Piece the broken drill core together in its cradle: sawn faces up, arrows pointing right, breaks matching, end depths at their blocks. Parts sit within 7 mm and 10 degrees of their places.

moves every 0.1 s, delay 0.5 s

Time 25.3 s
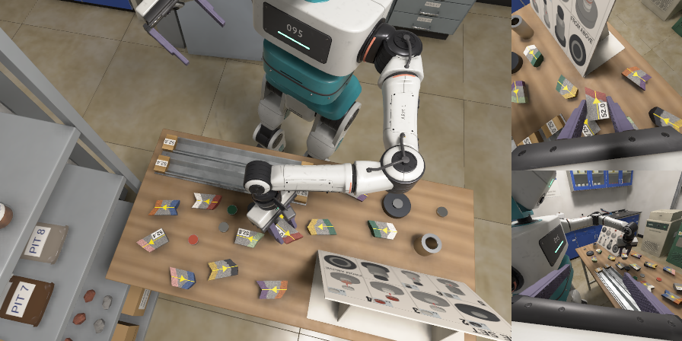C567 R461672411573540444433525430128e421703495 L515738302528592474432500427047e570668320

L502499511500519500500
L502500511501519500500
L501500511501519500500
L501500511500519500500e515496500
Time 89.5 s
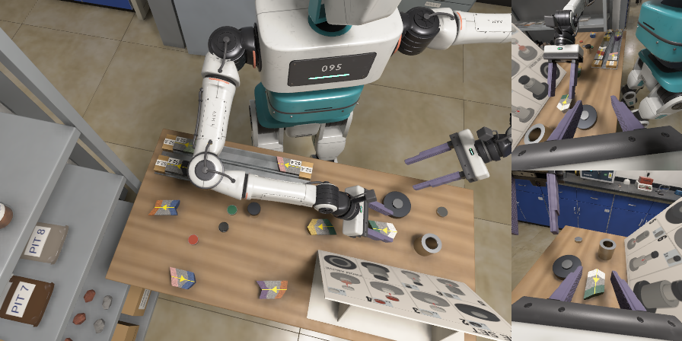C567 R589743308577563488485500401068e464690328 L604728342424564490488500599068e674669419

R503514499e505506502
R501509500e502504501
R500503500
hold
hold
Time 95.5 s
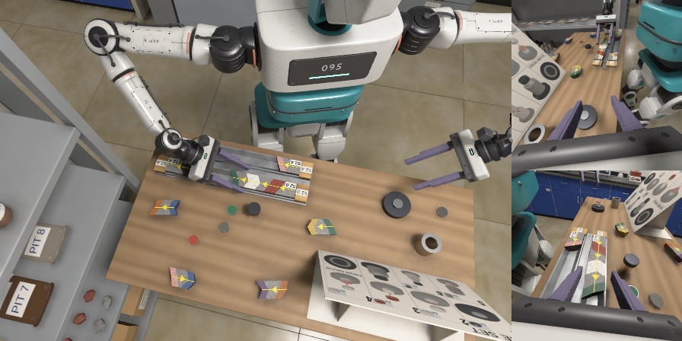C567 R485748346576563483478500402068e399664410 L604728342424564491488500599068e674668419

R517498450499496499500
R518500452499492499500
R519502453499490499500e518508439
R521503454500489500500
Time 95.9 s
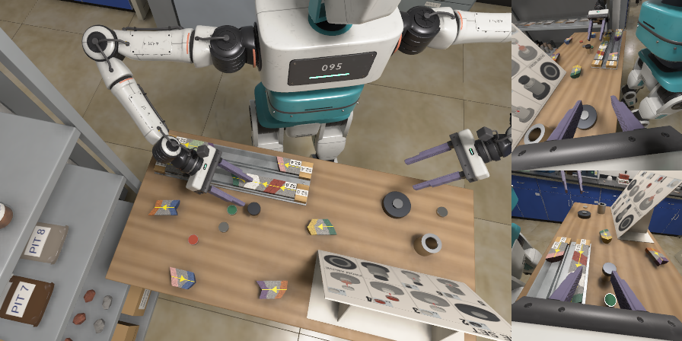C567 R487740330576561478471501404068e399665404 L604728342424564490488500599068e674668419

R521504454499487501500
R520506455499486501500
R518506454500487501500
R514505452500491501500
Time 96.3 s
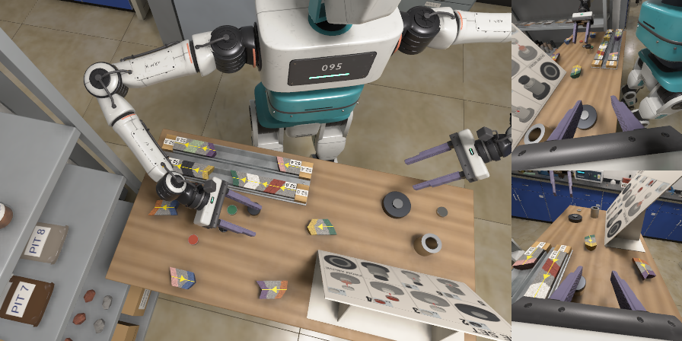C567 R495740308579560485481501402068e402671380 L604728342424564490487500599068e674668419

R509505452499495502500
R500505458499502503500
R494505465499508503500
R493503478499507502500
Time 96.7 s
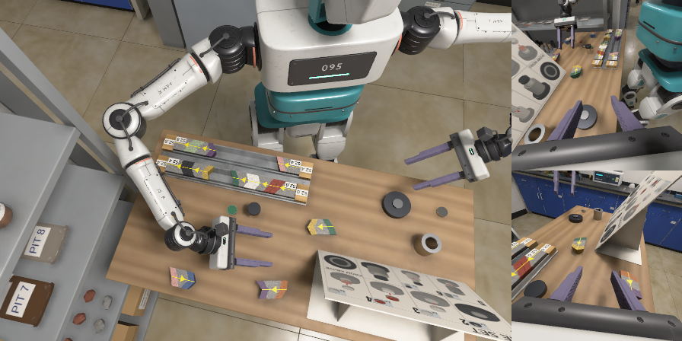C567 R505741288580560502502500400068e416675353 L604728342424564490487500599068e674668419

hold
hold
hold
hold
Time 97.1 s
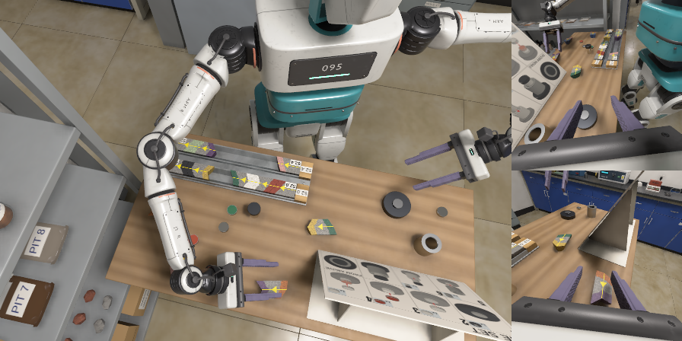C567 R508743269578562505506501400068e437680336 L604728342424564490487500599068e674668419

hold
R502511499
R505520499
R505520500
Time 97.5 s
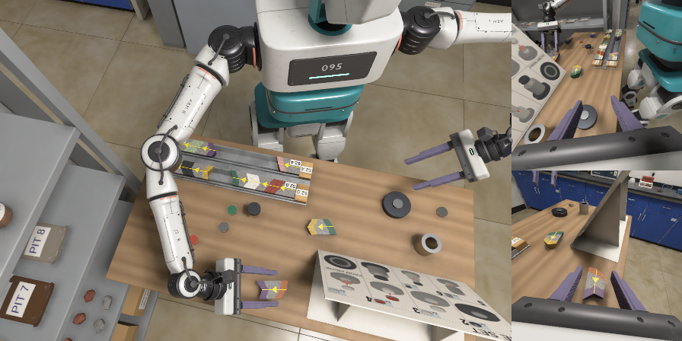C567 R507743265578563501502500400068e439680335 L604728342424564490488500599068e674668419

R503514500
R501509500
R500504499
hold
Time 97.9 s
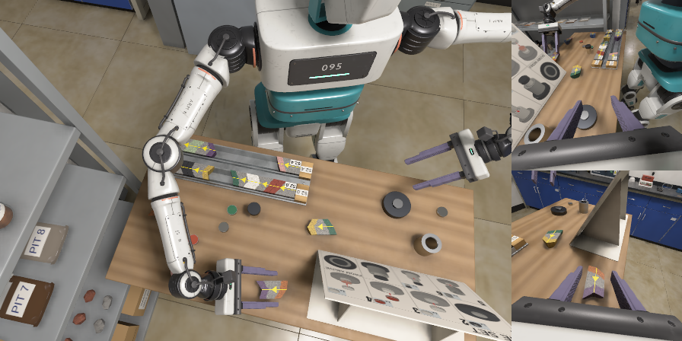C567 R507747265578563501502500400068e440681335 L604728342424564490488500599068e674668419

hold
R500500501500500501467
hold
hold
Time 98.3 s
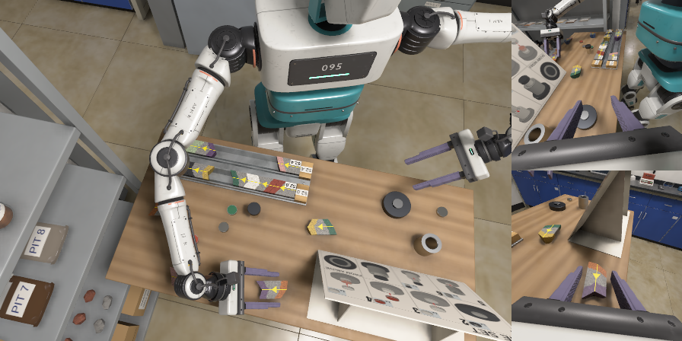C567 R508752265578563501502500400068e443685334 L604728342424564491488500599068e674668419

hold
hold
hold
hold
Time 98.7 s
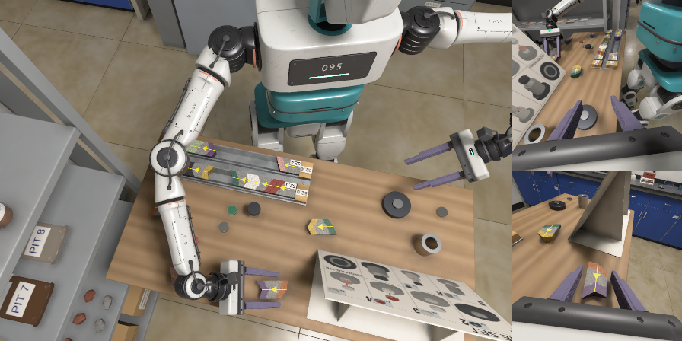C567 R508752265577563501502500400066e443685334 L604728342424564491488500599068e674668419

hold
R500490500e496491500
R501478502500500499500
R506467512500497497500
R512464525500494496500
R516469537501491494500
R519477547501489492500
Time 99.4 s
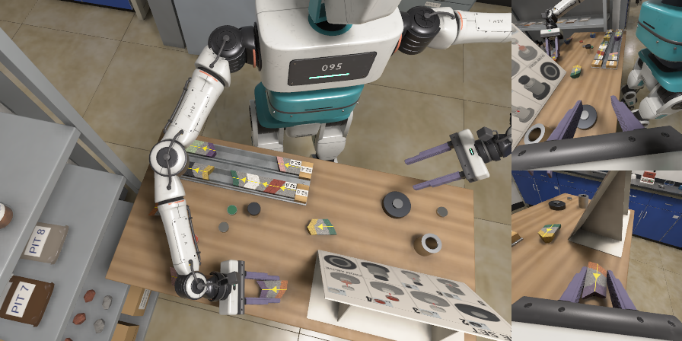C567 R508752265577564501502500400047e443685334 L604728342424564491488500599068e674668419

R519485552502488491500e482499514
R516489554502489492500e483501514
R513492556502489492500e482503517
R510495557502490492500e484503515
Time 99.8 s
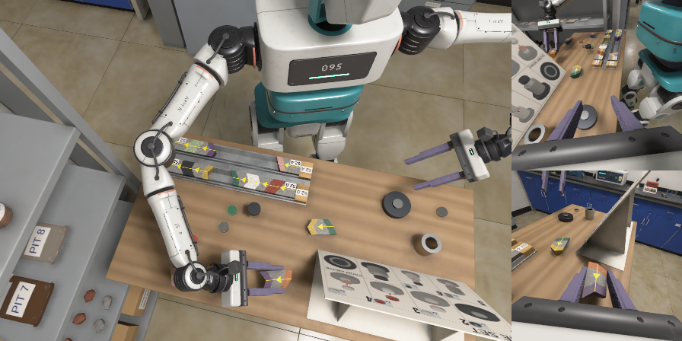C567 R512738273580560506507499400047e435678337 L604728342424564491488500599068e674668419

R506498556503491493500
R502499556503492493500
R496501555502495494500
R490504553502498495500
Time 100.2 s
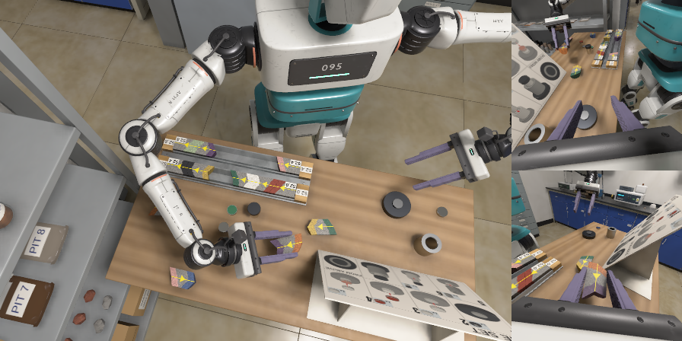C567 R519732296584551521524500403047e426677343 L604728342424564491488500599068e674668419

R480505547501503498500
R471505539500509500500
R464505527500514503500
R460505515500516505500
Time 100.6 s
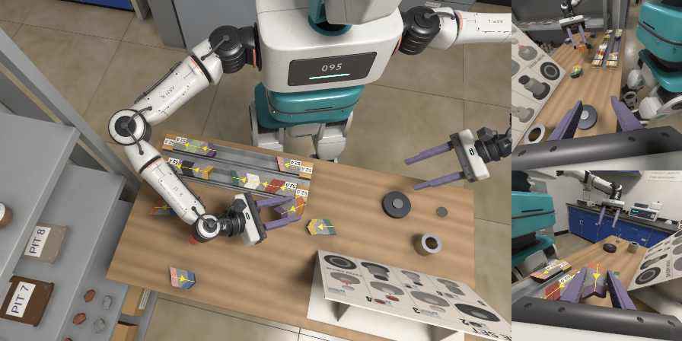C567 R521732321585541533536500407047e418679351 L604728342424564491488500599068e674668419

R459504508499516507500
R458504506500516508500
R456504507500516508500
R455504511501516508500e502476555
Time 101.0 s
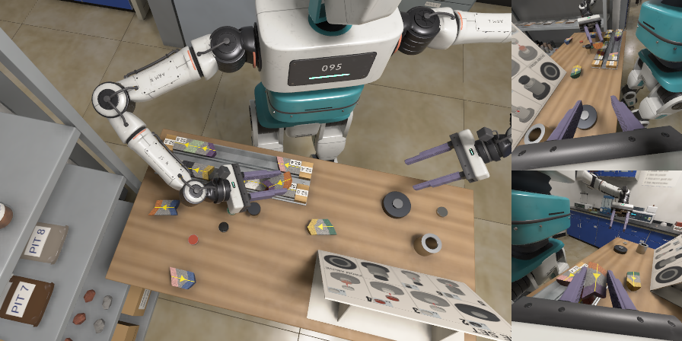C567 R511734340589539524526500404047e406677370 L604728342424564491488500599068e674668419

R457504520501515508500e508476557
R460504529501513508500e514474557
R470505539502509507500
R482506545502504506500
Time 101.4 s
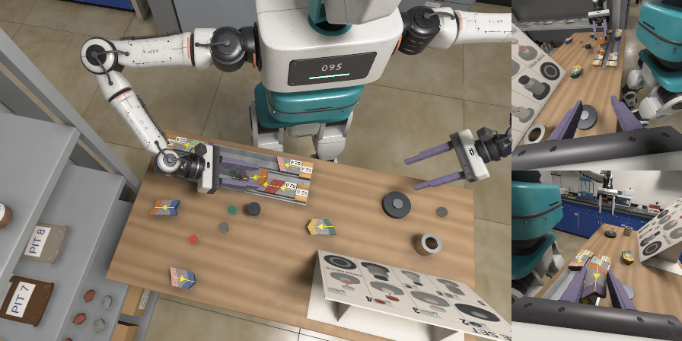C567 R492736344587549501501500400047e399666395 L604728342424564491488500599068e674668419

R494507541
R501507533501498501500
R503505519
R501502506
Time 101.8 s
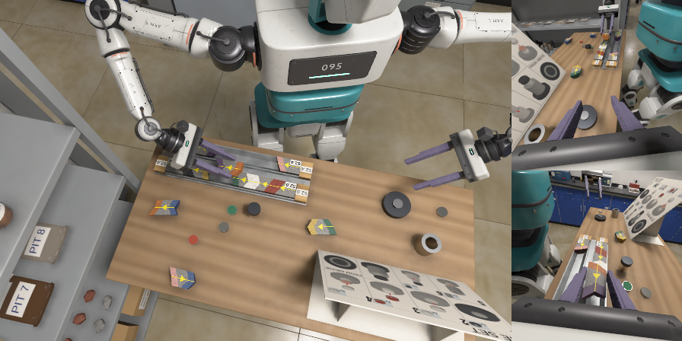C567 R473738354579559482478500402047e402655421 L604728342424564491488500599068e674668419

hold
hold
R499508500
R499517500500499501500
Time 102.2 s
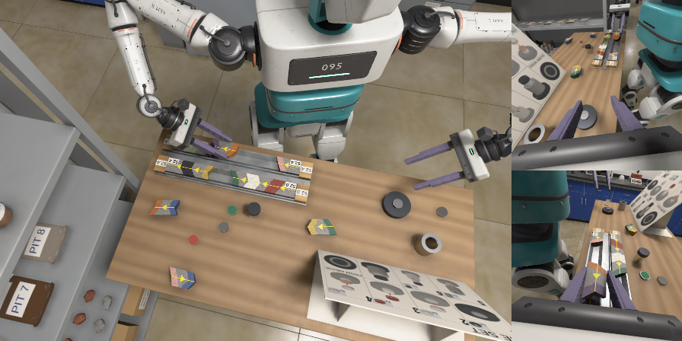C567 R471741370576563482477500403047e409647435 L604728342424564491488500599068e674668419

R498519500
R498517501500500500500
R498512501
R498506500500500500521
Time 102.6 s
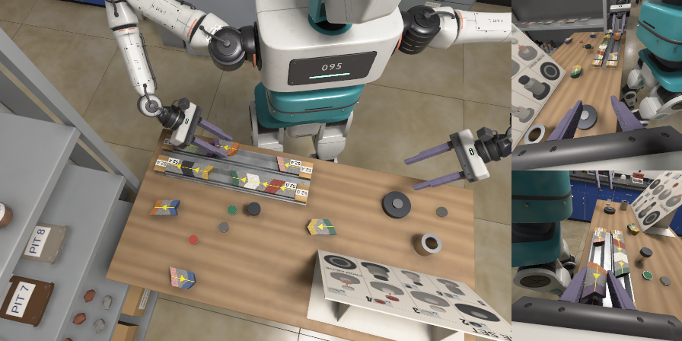C567 R471742370576563483478500402047e409647435 L604728342424564491488500599068e674668419

R499502500
hold
hold
hold
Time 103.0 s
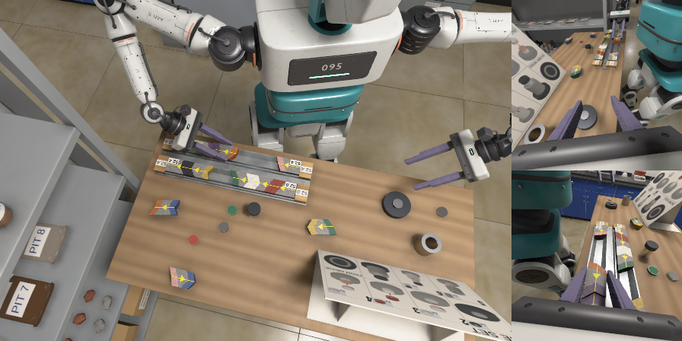C567 R470750371576563483479500402047e406651431 L604728342424564491488500599068e674668419

hold
hold
hold
hold
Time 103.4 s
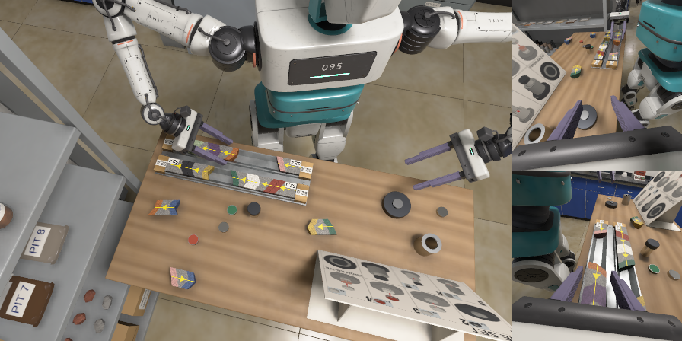C567 R470751371576563483478500402068e406652430 L604728342424564490488500599068e674668419

Re499496495
Re498492491
R500498499e499492493
R500489499500501500500e503488500
R500480494500503500500e507486509
R498475479500509500500
R497475465500514500500
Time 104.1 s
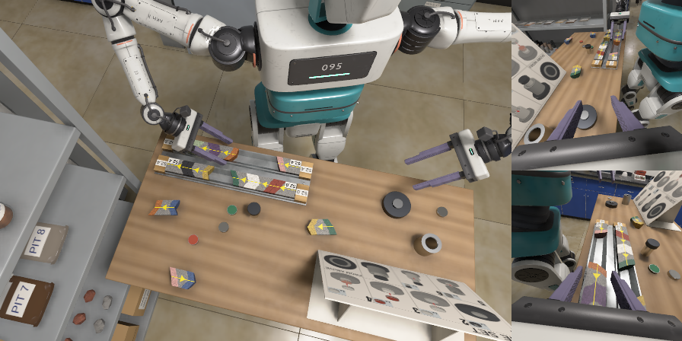C567 R470751371576563483479500402068e406651429 L604728342424564491488500599068e674668419

R495480458500517500500
R494486455499519500500
R493490455499520500500
R492492455500519500500
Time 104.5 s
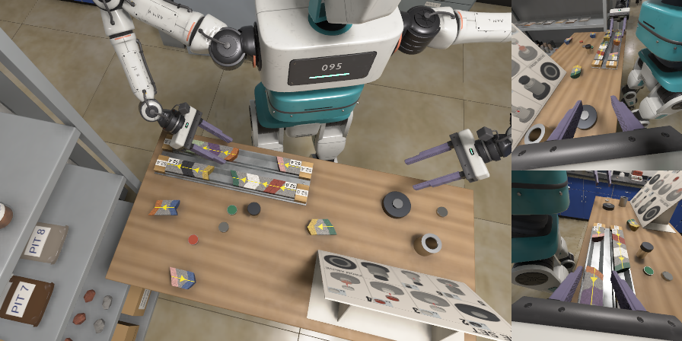C567 R470744368575563481475500403068e407646429 L604728342424564490488500599068e674668419

R491492456499519500500
R490493457499520500500
R488495457499520500500
R488496458499519500500
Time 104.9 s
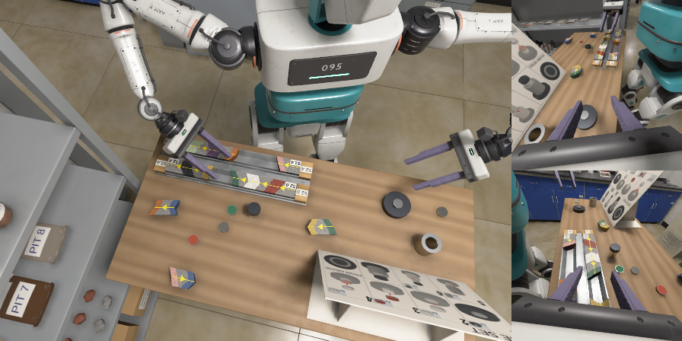C567 R468736349567564461450500413068e408644430 L604728342424564491488500599068e674668419

R487497459500519500500
R487497460500519500500
R487498462499519500500
R486499463499519501500
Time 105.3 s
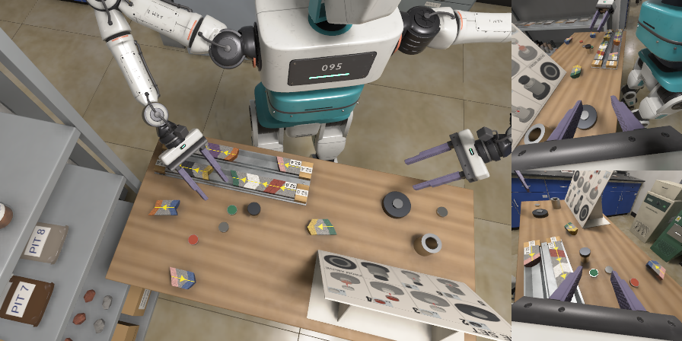C567 R464733330553564444427500432068e406643423 L604728342424564490488500599068e674668419

R485500464499520501500
R486500465499519500500e495519473
R486500467499519500500e493530479
R485501469500519500500
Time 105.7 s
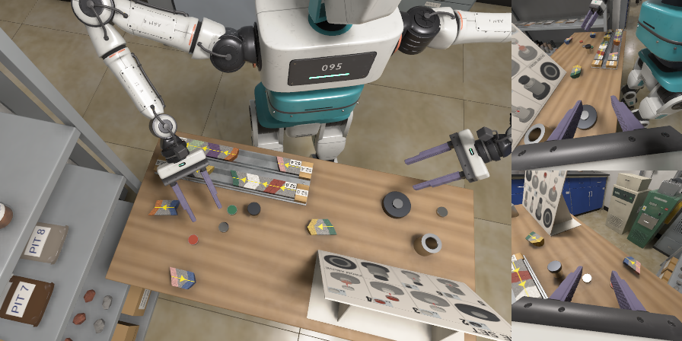C567 R459732312535564431411500455068e404639407 L604728342424564490487500599068e674668419

R487502472500518500500
R486501474499517501500
R484502476499518501500e505593495
R485504476500519500500
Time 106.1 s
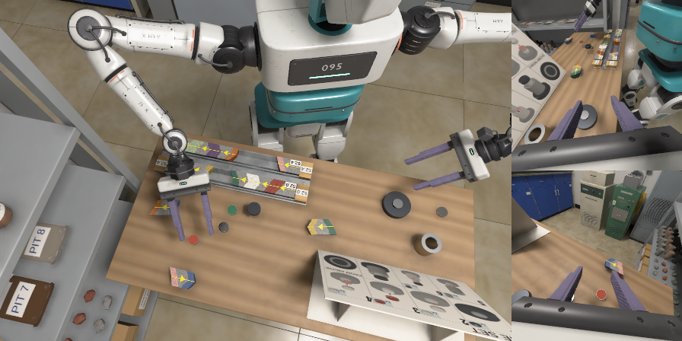C567 R453732296513563424401500483068e403643393 L604728342424564490487500599068e674668419

R489503476500519500500
R489504478500519500500
R489503481499519500500
R489503483499519501500
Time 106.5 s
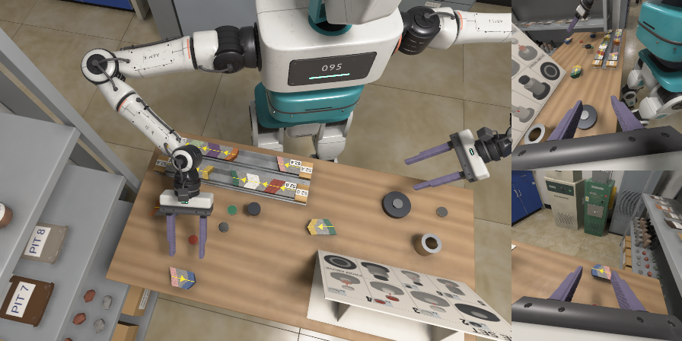C567 R446733284491563423401500511068e400668388 L604728342424564490488500599068e674668419

R490504484499519501500
R490504486500519500500
R491503489500519500500
R493503490499519501500
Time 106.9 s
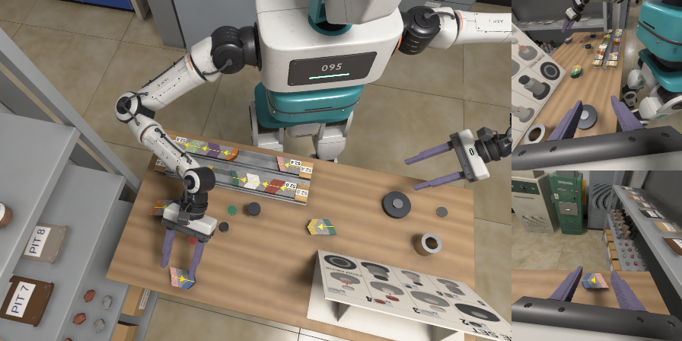C567 R441735274470564429408500539068e410700379 L604728342424564490487500599068e674668419

R495503492499519501500
R496503495500519500500
R496503497500519500500
R498503499500519500500
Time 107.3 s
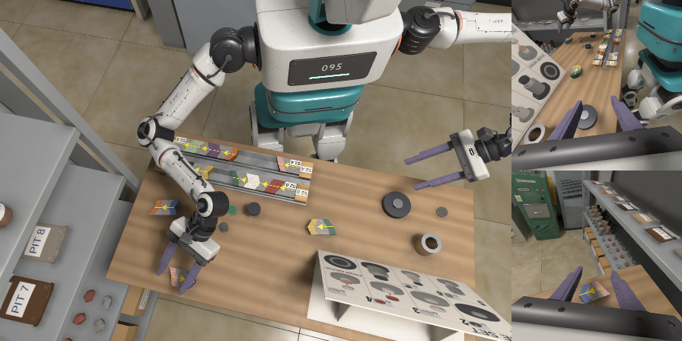C567 R436736267451564441423500564068e423710366 L604728342424564490487500599068e674668419

R500503501500519500500
R501503502500518500500
R503503504500518500500
R504503506499519500500
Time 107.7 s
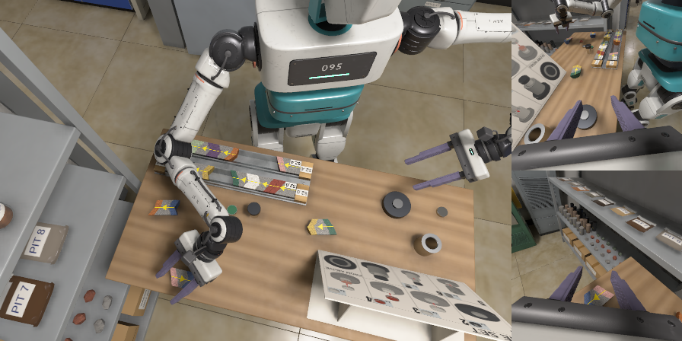C567 R434738264435564458445500584068e436713354 L604728342424564490487500599068e674668419

R506504508499519500500
R508505509500518500500
R509504509500518500500e537496488
R510504509500517500500e541498491
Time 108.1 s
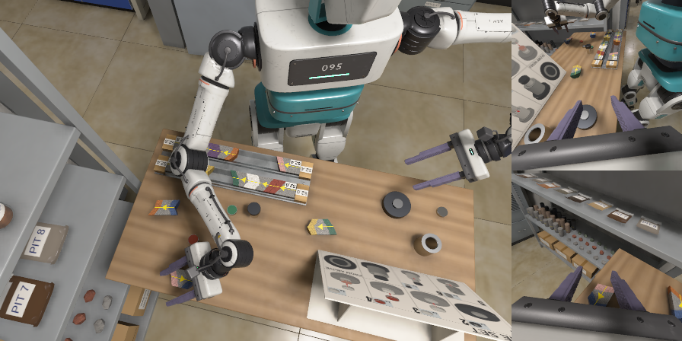C567 R434739264426564479472499596068e448712345 L604728342424564490488500599068e674668419

R511506509500514500500e531494492
R509506508500511500500e520491493
R506504505500506500500
hold
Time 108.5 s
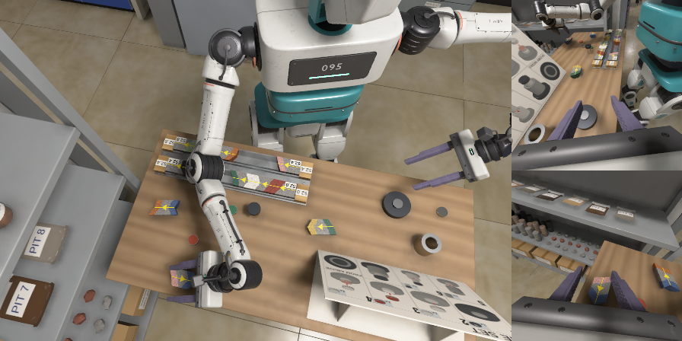C567 R437741268423564500501500600068e460708338 L604728342424564490487500599068e674668419

hold
R500500500500500500500
hold
R500500499
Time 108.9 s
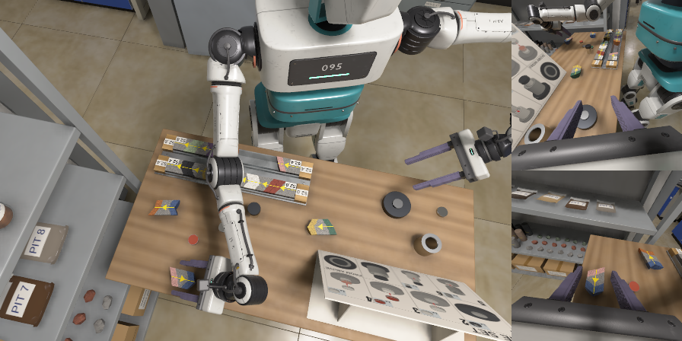C567 R441743272425564516521500598068e474705334 L604728342424564490488500599068e674668419

R497508499
R494519500
R494521501
R496516500
R499509500
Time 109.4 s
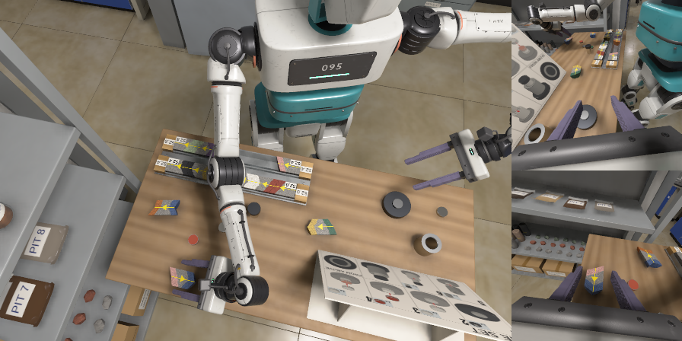C567 R441744272425564517522500598068e475705334 L604728342424564491488500599068e674668419

R500504500
hold
hold
R500500500500500500467
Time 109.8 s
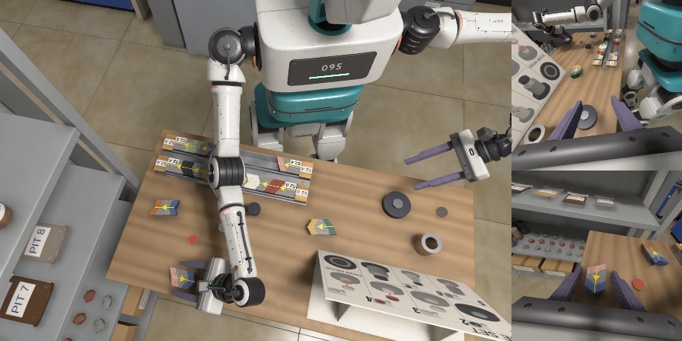C567 R439750272425564517522500598068e475706334 L604728342424564491488500599068e674668419

hold
hold
hold
hold
hold
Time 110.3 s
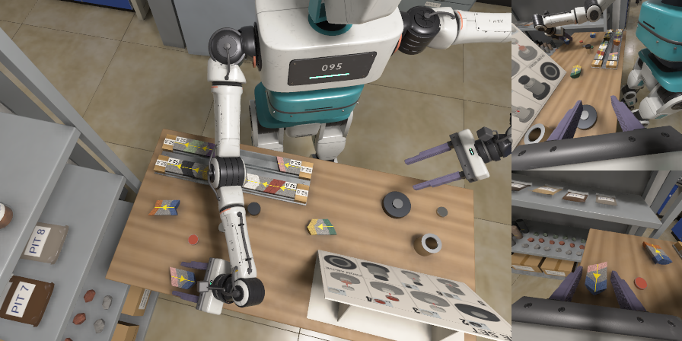C567 R439752272425564516521500598068e475706334 L604728342424564490488500599068e674668419

hold
hold
R500490500
R500479499500499500500
R504475497500493500500
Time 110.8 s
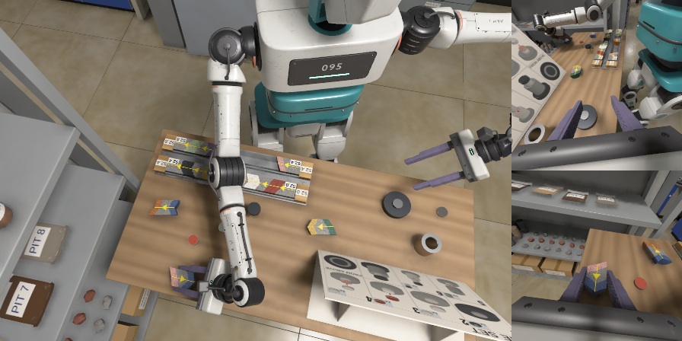C567 R439752272425564516521500598047e475706335 L604728342424564490488500599068e674668419

R509477495500487500500e496517512
R511481494500483501500e498521514
R512485494500482501500e496518513
R513487494500482501500
R515489493500482500500
